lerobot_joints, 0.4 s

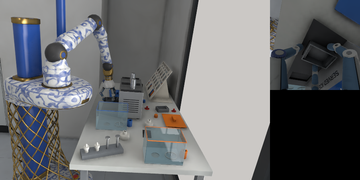R joints -89 55 -2 105 -13 18 71, 107 454 763, 10 4 -99, 87 49 11, 77, tips 0 -46 146, 40 23 147, -41 24 147. Torso joints 580. Base. Camera 930 -784 1349, -42 85 -32, 88 47 9
{"j1.pos": -89.1, "j2.pos": 55.1, "j3.pos": -2.2, "j4.pos": 104.6, "j5.pos": -13.2, "j6.pos": 18.2, "j7.pos": 71.1, "grip.pos": 54, "thumb_x.pos": 0.0, "thumb_y.pos": -45.7, "thumb_z.pos": 146.4, "index_x.pos": 40.4, "index_y.pos": 23.5, "index_z.pos": 146.6, "middle_x.pos": -40.8, "middle_y.pos": 23.8, "middle_z.pos": 146.9, "t1.pos": 580.3, "forward.pos": 0.0, "left.pos": 0.0, "turn_left.pos": 0.0}

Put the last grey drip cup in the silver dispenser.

{"j1.pos": -88.8, "j2.pos": 50.2, "j3.pos": -1.7, "j4.pos": 106.4, "j5.pos": -12.9, "j6.pos": 21.3, "j7.pos": 70.3, "grip.pos": 55, "thumb_x.pos": 0.0, "thumb_y.pos": -46.1, "thumb_z.pos": 146.3, "index_x.pos": 40.4, "index_y.pos": 23.3, "index_z.pos": 146.7, "middle_x.pos": -41.2, "middle_y.pos": 23.5, "middle_z.pos": 146.7, "t1.pos": 580.3, "forward.pos": 0.3, "left.pos": -0.1, "turn_left.pos": 0.0}
